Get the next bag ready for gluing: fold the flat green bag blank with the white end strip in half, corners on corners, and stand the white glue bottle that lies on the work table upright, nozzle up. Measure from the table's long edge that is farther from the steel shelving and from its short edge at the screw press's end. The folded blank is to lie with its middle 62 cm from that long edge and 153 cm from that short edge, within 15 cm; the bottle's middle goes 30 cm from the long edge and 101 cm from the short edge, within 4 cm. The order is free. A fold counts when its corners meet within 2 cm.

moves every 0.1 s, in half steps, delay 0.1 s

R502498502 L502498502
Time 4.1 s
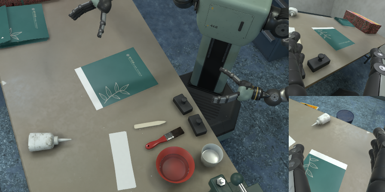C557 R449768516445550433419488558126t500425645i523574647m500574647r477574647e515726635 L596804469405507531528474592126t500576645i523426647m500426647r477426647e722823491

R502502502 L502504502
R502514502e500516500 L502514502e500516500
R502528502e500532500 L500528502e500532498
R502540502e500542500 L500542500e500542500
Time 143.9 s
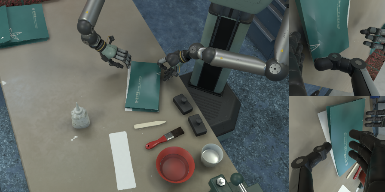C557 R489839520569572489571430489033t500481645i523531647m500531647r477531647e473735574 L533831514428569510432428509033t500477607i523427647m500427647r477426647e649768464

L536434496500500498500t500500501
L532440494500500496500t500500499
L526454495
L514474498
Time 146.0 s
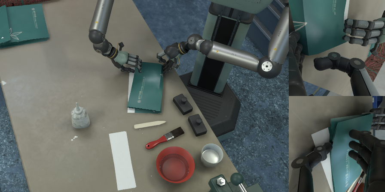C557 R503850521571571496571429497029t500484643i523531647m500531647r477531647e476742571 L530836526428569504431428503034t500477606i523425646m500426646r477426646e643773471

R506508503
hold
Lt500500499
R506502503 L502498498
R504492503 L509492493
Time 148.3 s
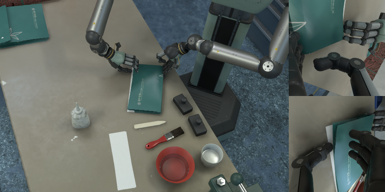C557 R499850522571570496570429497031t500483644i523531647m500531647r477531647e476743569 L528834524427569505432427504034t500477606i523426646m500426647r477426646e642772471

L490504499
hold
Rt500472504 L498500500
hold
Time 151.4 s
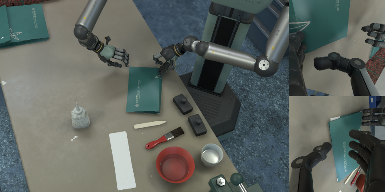C557 R486840522571571497571429497033t500480645i523531647m500531647r477531647e474738566 L526837524429570504430429504028t500477607i523431648m500431648r477426647e639773472

L507462491
L510458469
L511462442
L507476421
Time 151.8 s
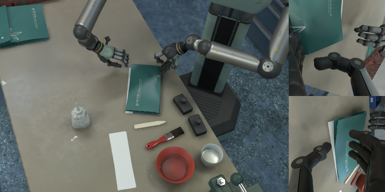C557 R486840522571571497571429497033t500480645i523531647m500531647r477531647e474738566 L527828515428569504431427504033t500477607i523427647m500427647r477426647e643769467

L503488411
L502494417t500500499
L500494434
L502496464
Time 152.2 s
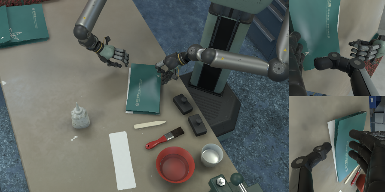C557 R486840522571571497571429497033t500480645i523531647m500531647r477531647e474738566 L527827500427569505432427504033t500477607i523427647m500427647r477426647e648764461

hold
hold
hold
hold
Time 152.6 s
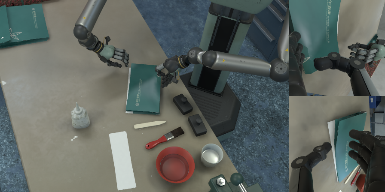C557 R486840522571571497571429497033t500480645i523531647m500531647r477531647e474738566 L527827498427569505432427504033t500477606i523427647m500427647r477426647e649763460

hold
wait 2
L506504534498498500500
L510508565
L510512579500496502500
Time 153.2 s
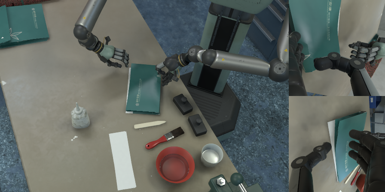C557 R486840522571571497571429497033t500480645i523531647m500531647r477531647e474738566 L528828505427569504432427504033t500477606i523427647m500427647r477426647e647766463

R504500502 L509516577e488534534
R514512500 L505524558500498500500
R526524497 L500532534
R532530496 L496536519
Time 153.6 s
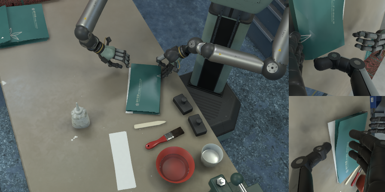C557 R490844521571571497571429497033t500480645i523531647m500531647r477531647e475739566 L528834518427568503432427502033t500477606i523427647m500427647r477426647e645772469

R532530496 L495534513
R530520498 L499522508
R528510499
R528504501
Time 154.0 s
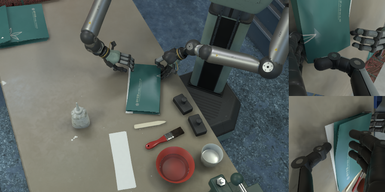C557 R495848521571571497570429497033t500480645i523531647m500531647r477531647e476742567 L527838519427568503432427502033t500477606i523427647m500426647r477426647e643773471

R528500501
R522502501
R516506502
R510514501
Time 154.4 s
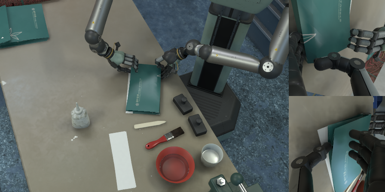C557 R499849521571571497571429497033t500480645i523531647m500531647r477531647e476742569 L528838519427568503432427502033t500477606i523426647m500426647r477426646e643773471

R506516501
R504512502
hold
hold
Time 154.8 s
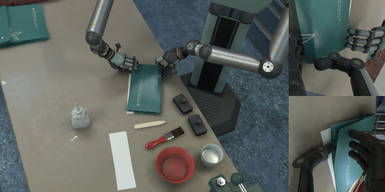C557 R499851520570571496571429497027t500486642i523531647m500531647r477531647e476744568 L528838519427569503431427502034t500477606i523425646m500425646r477425646e643773471

hold
L502472500
L502448500
L486450502
L466464502
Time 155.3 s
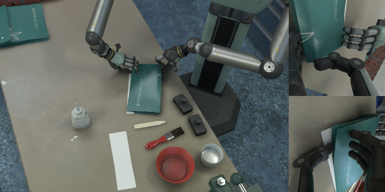C557 R499851520570571496571429497027t500487642i523531647m500531647r477531647e476744568 L527832519427568503432427502034t500477606i523426646m500425646r477425646e643771469

L454484501
L452500500
L466516502
L482526502
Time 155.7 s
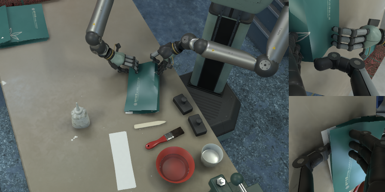C557 R499851520570571496571430497027t500486643i523531646m500531647r477531647e476744568 L519829519428570502431428503038t500477606i523422645m500421645r477422645e636771472

L492528501t500500499
L494522501
L494518501t500501499
R510506503 L496516500
